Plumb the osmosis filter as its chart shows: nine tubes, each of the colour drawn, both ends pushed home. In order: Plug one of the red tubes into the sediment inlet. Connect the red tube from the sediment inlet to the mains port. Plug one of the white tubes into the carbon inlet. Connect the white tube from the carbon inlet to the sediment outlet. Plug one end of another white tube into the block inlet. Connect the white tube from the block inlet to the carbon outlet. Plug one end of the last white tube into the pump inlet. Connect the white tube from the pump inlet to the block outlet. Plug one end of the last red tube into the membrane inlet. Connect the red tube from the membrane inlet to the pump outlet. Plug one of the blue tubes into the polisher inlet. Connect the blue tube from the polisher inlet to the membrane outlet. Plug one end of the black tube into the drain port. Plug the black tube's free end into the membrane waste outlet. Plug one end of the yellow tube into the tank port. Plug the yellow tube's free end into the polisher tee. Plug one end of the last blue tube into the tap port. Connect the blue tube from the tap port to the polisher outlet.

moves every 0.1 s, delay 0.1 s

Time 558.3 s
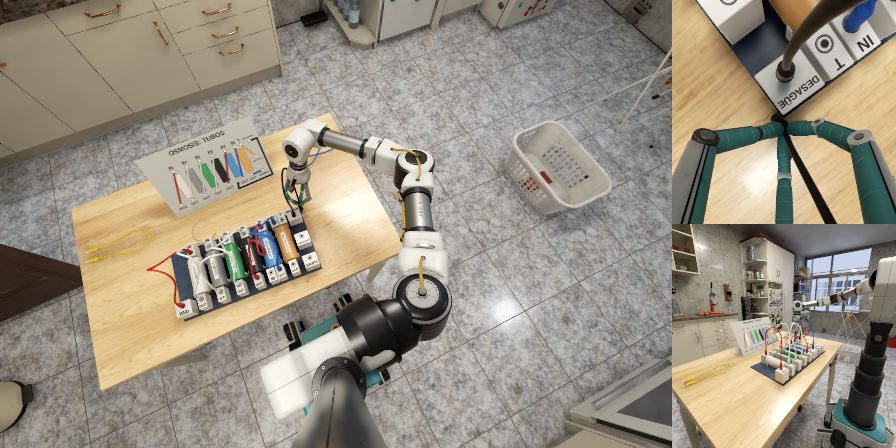C569 R463766374491597480429508570003t500493701i508506701m494504700e550680355

Rt500521491
hold
hold
hold
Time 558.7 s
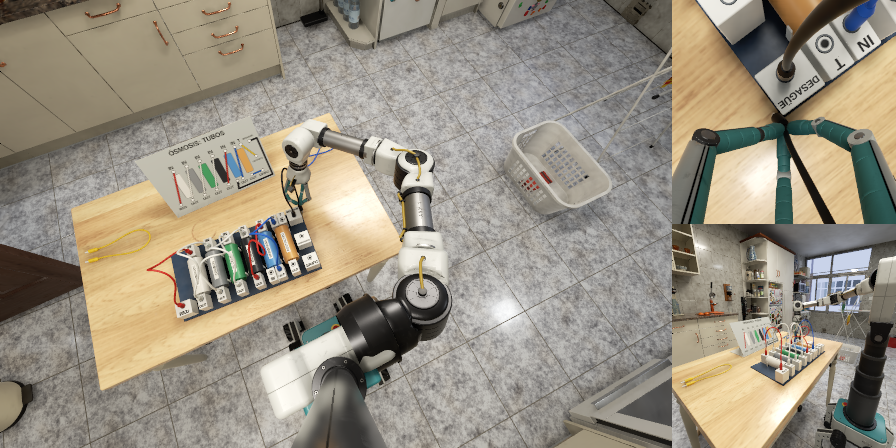C569 R463766374491597479429508570001t500495700i509505701m495503700e550680355

R501491501
R503483503
R507472507
R511466508
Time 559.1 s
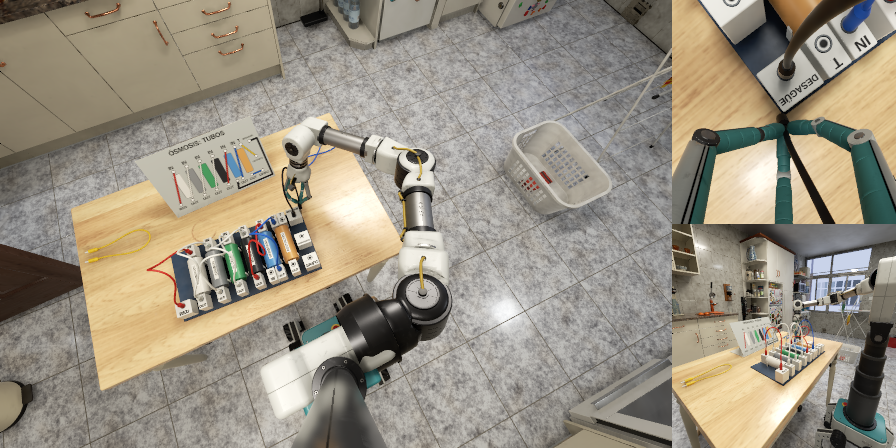C569 R464763375491598480429508570001t500495700i509505701m495503700e551679355

R516460510501500501500
R520456510502500501500
R525454509503500501500
R528453504504500501500
